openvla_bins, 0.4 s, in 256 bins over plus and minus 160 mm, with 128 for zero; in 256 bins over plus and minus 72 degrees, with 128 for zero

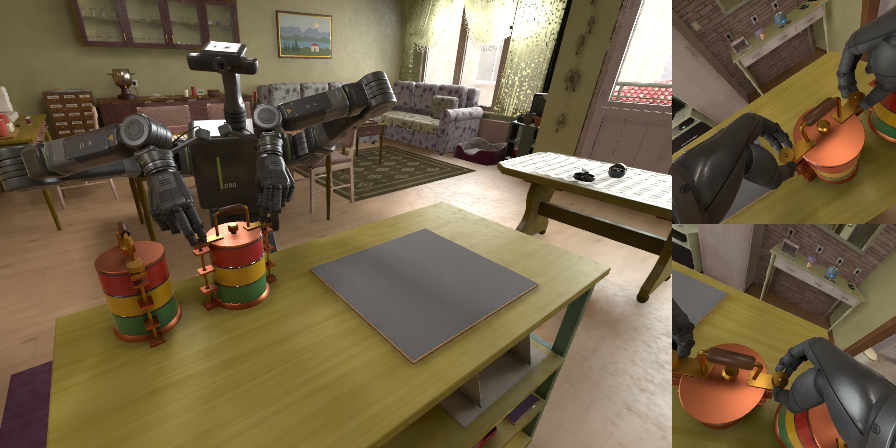R -285 23 699, 18 85 50, 43 39 -81, 19, tips 14 30 124, 24 64 125, 6 64 125, -10 41 57, -22 41 52. L -167 -21 795, -19 92 34, -48 -39 79, 18, tips 16 -31 124, 24 -64 125, 5 -64 125, -10 -42 56, -22 -41 51. Base. Camera 508, 1 -90 -43

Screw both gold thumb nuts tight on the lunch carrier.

129 129 130 128 157 142 5 130 137 122 128 124 126 128 123 125 128 130 127 128 129 127 129 129 129 127 162 144 7 129 120 122 127 133 126 128 133 126 128 128 128 128 128 128 128 128 128
